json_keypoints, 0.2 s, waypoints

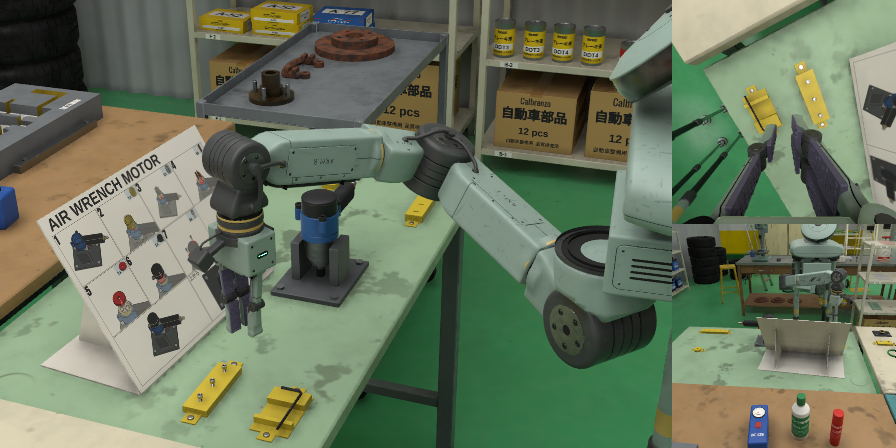R 705 57 146, -1 0 -100, 88 -47 -1, 19. Base. Camera 225 1184 905, 26 -85 -45, -96 -29 -1
{"arm": {"points": [705.2, 56.6, 266.1, 687.5, 65.8, 146.2, 721.5, 47.5, 146.0]}, "base": [0.0, 0.0, 0.000]}

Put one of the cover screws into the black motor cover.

{"arm": {"points": [748.3, 27.8, 224.1, 730.9, 36.0, 104.0, 766.2, 20.1, 104.1]}, "base": [0.0, -0.1, 0.000]}
